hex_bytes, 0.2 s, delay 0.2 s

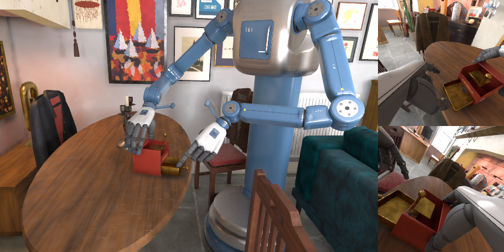R -198 478 1126, -4 98 -18, -25 -19 -95, 132, tips 22 -10 177, 30 147 177, 6 138 179, -18 136 173, -39 138 151. L 16 485 1065, -51 80 31, 35 -13 93, 52, tips 21 -38 177, 34 -162 170, 9 -61 105, -14 -57 94, -30 -55 84. Camera 583, 1 31 95, 100 -3 0

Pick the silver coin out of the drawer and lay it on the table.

80080080080080080026F8008008008008008008008008007FF7DD8018008008007A280C7C57E170C9198DD8008008008097BF7C7800800800800800800800800800
